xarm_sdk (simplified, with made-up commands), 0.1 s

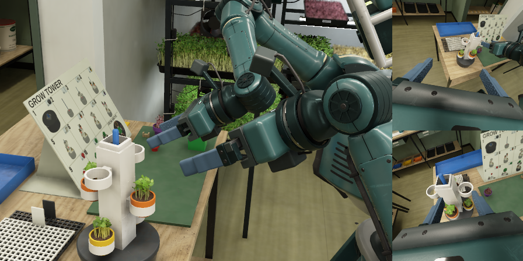R 469 -30 322, 81 -25 -54, -29 -96 0, 64. L 384 271 439, 63 -54 -56, -66 -75 0, 110. Base. Camera 447 863 737, -5 -91 -41, -100 3 4
right.set_servo_cartesian([469.4, -30.4, 321.6, -179.9, -57.6, -17.2])
right.set_gripper_position(491)
left.set_servo_cartesian([383.9, 270.8, 439.1, -179.6, -56.0, -41.5])
left.set_gripper_position(850)
base.move(0.0, 0.0, 0.0)

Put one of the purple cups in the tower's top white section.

right.set_servo_cartesian([464.0, -71.9, 309.9, -180.6, -57.1, -11.0])
left.set_servo_cartesian([384.0, 270.7, 439.1, -179.5, -55.9, -41.5])
